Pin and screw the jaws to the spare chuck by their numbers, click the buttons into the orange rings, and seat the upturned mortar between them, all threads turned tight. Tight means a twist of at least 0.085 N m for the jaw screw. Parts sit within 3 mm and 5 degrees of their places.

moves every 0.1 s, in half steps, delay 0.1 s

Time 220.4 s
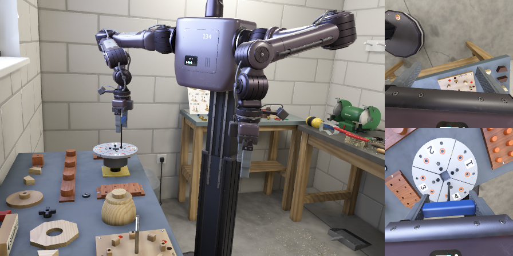C514 R431589582501600500528500596079e401500645 L537575454500600499494499400110e599482488

R501500501500608500500
R500500503500608500500
R500500503499608499500
R500500503500608500500
R501500501500608500500e498498490
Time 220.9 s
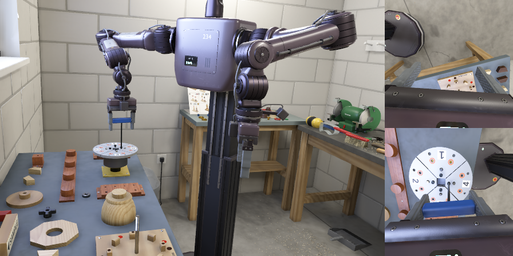C514 R431589582501600499594500535079e401500646 L537575454500600500494500400110e599482488

R501500501500608500500
R500500503500608500500
R500500503500604500500
R500500503500586500500
R500500503500560500500
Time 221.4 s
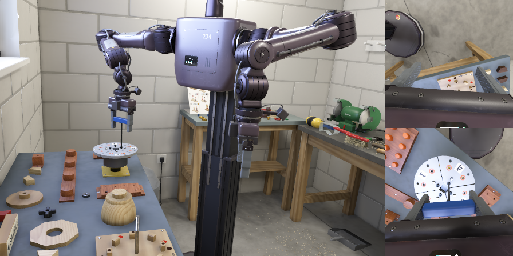C514 R431589582500600500579500439079e401500646 L538575454500600500494500400110e599481488

R500498503500532500500
R500494503
R500490503500490500500
R501486501499476501500
R501490501499462501500
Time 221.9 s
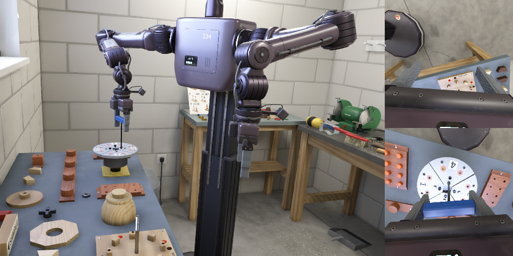C514 R431588582500600500561500421079e401500646 L537575454500600500494500400110e599481488

R501496501500448500500
R501500501500426500500
R501500501500406500500e497494495
R500500503500398500500
R500498503500394500500
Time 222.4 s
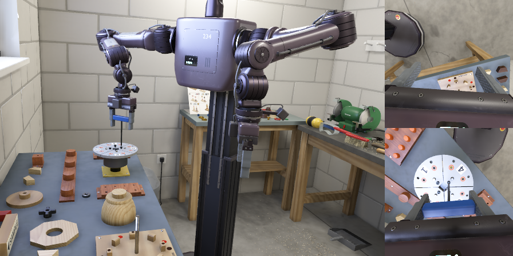C514 R431587582500600499595500469079e401499646 L537575454500600500494500400110e599481488

R502498504500394500500
R501500501500396500500
R501500501500396500500
R501498501499394501500
R500498503499394501500
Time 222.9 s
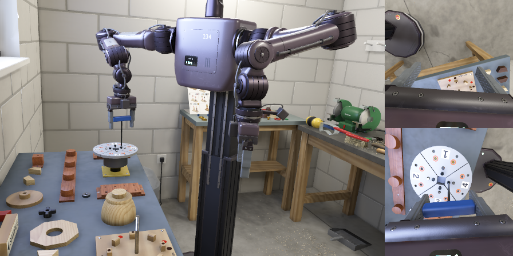C514 R431587582501600500570499571079e401500646 L537575454500600499494499400110e599482488

R500500503500394500500
R500500503500396500500e497494492
R501498501500396500500
R501498501500394500500
R502500504500394500500
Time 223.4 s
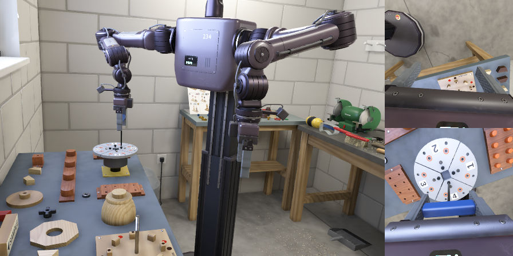C514 R431587582501600501477500597079e400499645 L537575454500600499494499400110e599482488

R500498503500396500500
R500498503500396500500
R500500503499396499500
R500500503499394499500
R500498503499394501500
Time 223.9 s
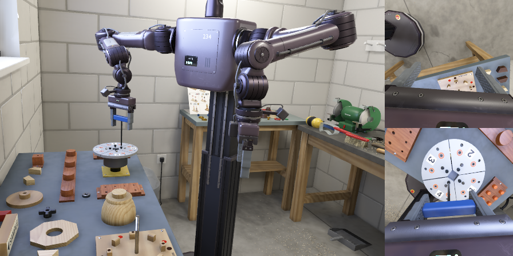C514 R431587582500600501406500533079e401499645 L538575454500600500494500400110e599482488

R501498501499394501500e498494490
R501500501500396500500
R500498500500394500500
R500498503500394500500
R500500503500398500500
